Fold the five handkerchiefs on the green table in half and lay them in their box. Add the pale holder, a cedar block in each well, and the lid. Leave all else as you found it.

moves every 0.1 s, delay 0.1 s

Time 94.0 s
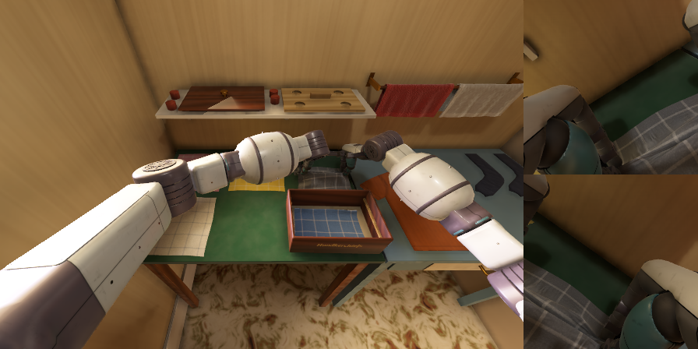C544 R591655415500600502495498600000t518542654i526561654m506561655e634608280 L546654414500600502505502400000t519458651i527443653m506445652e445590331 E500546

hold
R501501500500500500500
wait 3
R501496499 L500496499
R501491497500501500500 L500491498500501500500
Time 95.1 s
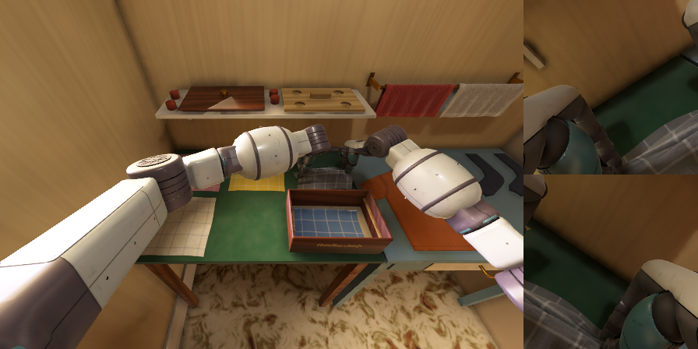C544 R591648413500600503498497600000t518542654i526561654m506561655e636606279 L546648412500600503502503400000t519458651i527443653m506445652e442587332 E500546

R501478488500501500500 L498478489
R502479487501501500500 L498479488501501501500
R501480484 L498479486
R500481481501500500500 L497480483501500500500e489492502
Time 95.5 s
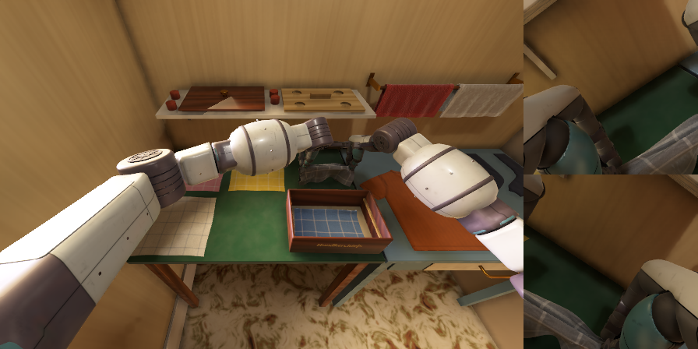C544 R591639408500600504500496600000t518542654i526561654m506561655e640603276 L546639408500600504500504400000t519458651i527443653m506445652e438584333 E500546

R500481480502500499500 L497481480502500500500e488493502
R500482479 L497482479e488494501
R500483479501500500500 L496483479501500501500e490496501
R500480482501499500500 L496481482501500500500e491494501
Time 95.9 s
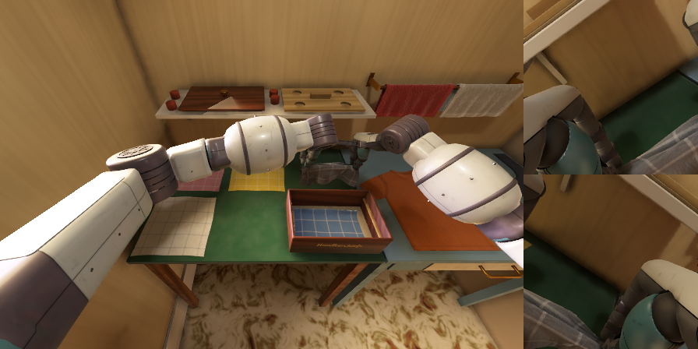C544 R591631401500600507500493600000t518542654i526561654m506561655e645601271 L545631401500600507500507400000t519458651i527443653m506445652e434582334 E500546

R500480484501500500500 L497480483501500500500e492493501
R499478485501500500500 L497478486
R500478486 L497477487501500501500
R500477488 L497476488t505480494
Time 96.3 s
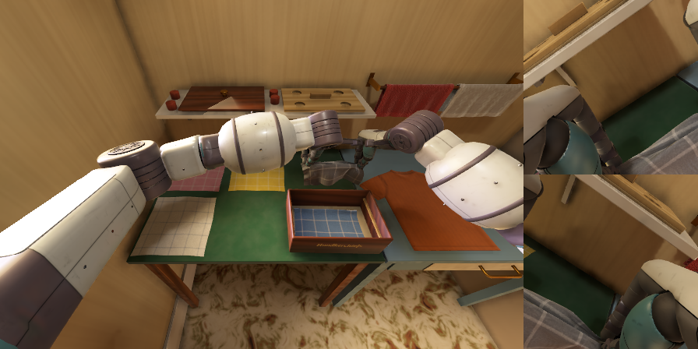C544 R590623394500600509500491600000t519542654i526561654m506560655e649597267 L544623394501600509500509400000t519457651i527442653m507448650e431579334 E500546

R500477490500500500500 L497477490
R500478492 L497479492e496489503
R500483494 L498482494500500500500e497489503
R500487496 L498486496
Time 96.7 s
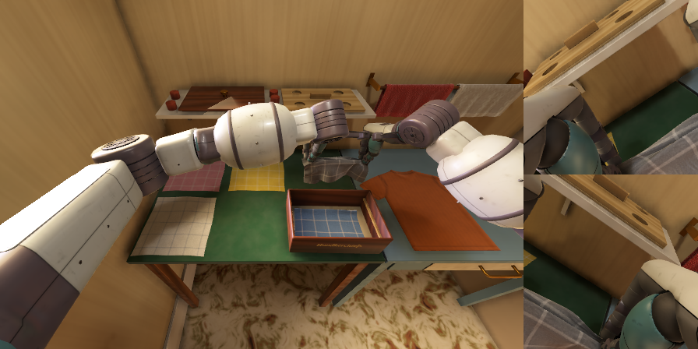C544 R589614389500600510500490600000t519542654i526561654m506560655e652593266 L544614390500600510500510400000t520457652i527441653m507448650e430576335 E500546

R501492498 L499493498
L499497499
R502500500
hold
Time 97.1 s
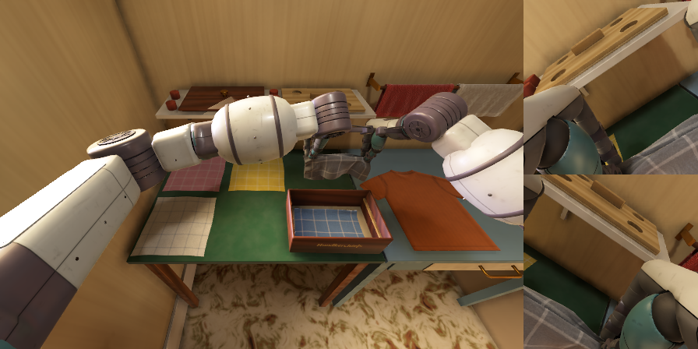C544 R589610388500600509500491600000t519542654i526561654m506560655e652592266 L543610389500599510500510401000t520456652i527441654m507448650e429574336 E500546

L499501500
hold
hold
hold
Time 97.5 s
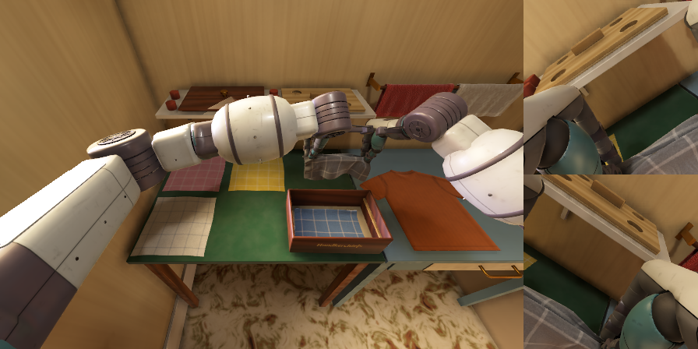C544 R589610388500600509500491600000t519542654i526561654m506560655e652592266 L543610388500600510500510400000t520456652i527441654m507448650e429574335 E500546

hold
hold
hold
hold
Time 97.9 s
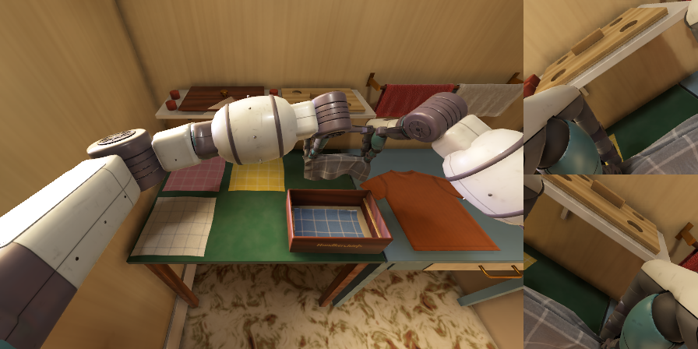C544 R589610388500600509500491600000t519542654i526561654m506560655e652592266 L543610388500600510500510400000t520456652i527441654m507448650e429574336 E500546

hold
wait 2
R501500499 L499501499
R501499495 L499500495
R500499490 L499499490
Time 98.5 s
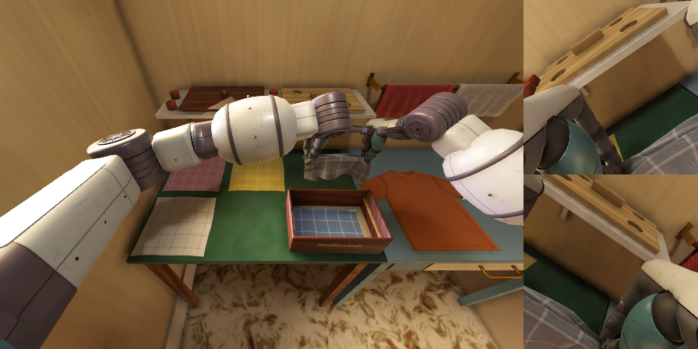C544 R589610388500600509500491600000t519542654i526561654m506560655e652592266 L543610388500600510500510400000t520456652i527441654m507448650e429574335 E500546

R500498483 L498498483
R499498477 L498498478
R498498473 L498499474
R498499472e514485479 L498499473e496501499
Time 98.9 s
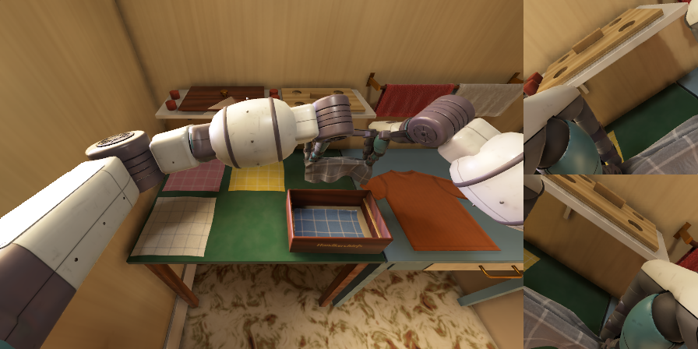C544 R589610382500600509500491600000t519542654i526561654m506560655e655590261 L543609383500599510500510401000t520456652i527441654m507448650e428575335 E500546

R498499471 L497500472e496500499
R498499471500500500500 L497499472
R498500471 L498501471
R499501471 L498500472
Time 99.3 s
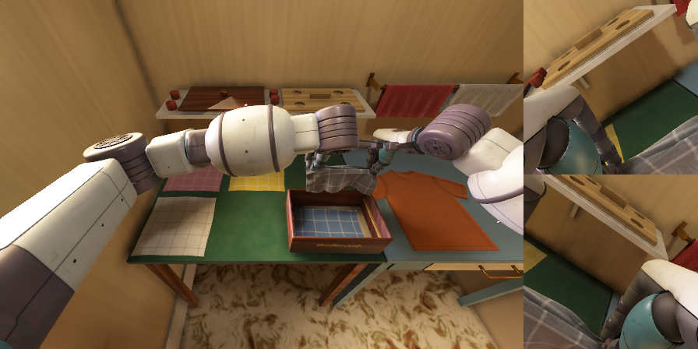C544 R588609371500599510501490599000t519542654i526561654m506560655e660584253 L542609372501599510500510401000t520456652i527441654m507447650e427576334 E500546

R499501470 L498500471
R499502469 L498501470e501503500
R499503468 L498503469e502503500
R499504468 L498504469e503505499
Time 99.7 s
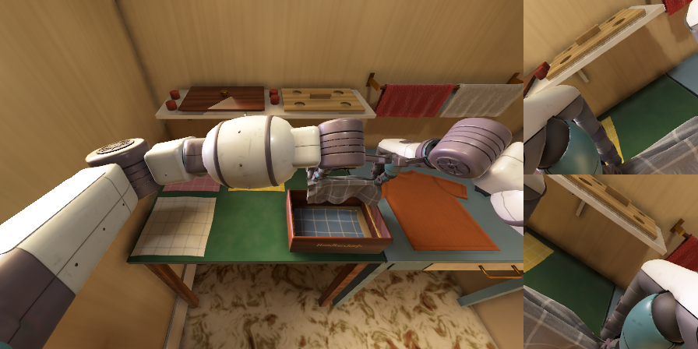C544 R587609359500599510501490599000t519542654i526561654m506560655e666576244 L541609360501599510500510401000t520456652i527441654m507447650e427578334 E500546

R499505471 L498505471e503505498
R499507474 L499507474e502497501
R500512479 L499511480e501490504
R500517483 L500517484e501495502
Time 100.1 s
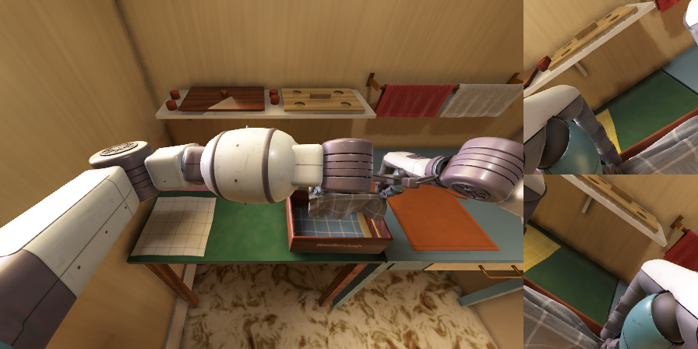C544 R586611347500599510501490599000t519542654i526561654m506560655e670563235 L541611348501599510500510401000t520456652i527441654m507447650e428579334 E500546

R501525486 L500524487e500507498
R501528487 L500528488e500514495
R501530487 L499530488e500516494
R500528488 L500528489
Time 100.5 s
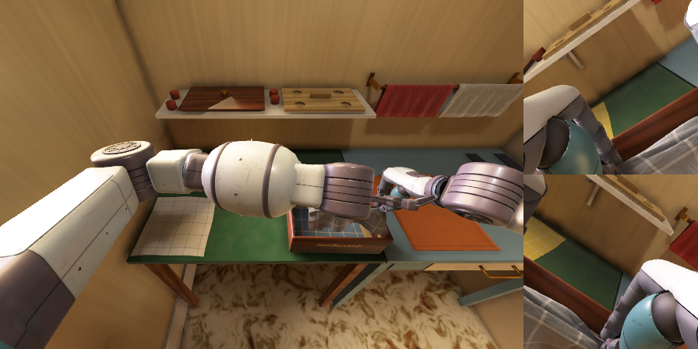C544 R586620341500600510500490600000t519542654i526561654m506560655e672555232 L541619342500599510500510401000t520456652i527441654m507447650e428580333 E500546

R501526489 L500525490
R501524491 L500524491
R501520493 L499519493
R500516494 L499515495
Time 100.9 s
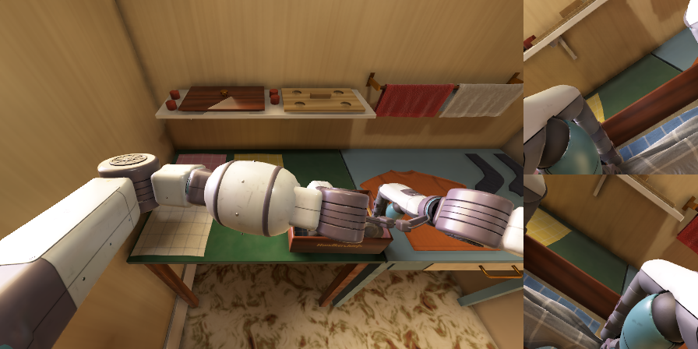C544 R586630337500600510500490600000t519542654i526561654m506560655e672554230 L541630338500600510500510400000t520456652i527441654m507447651e428587331 E500546

R501509497 Le500501499
L500503499
hold
hold
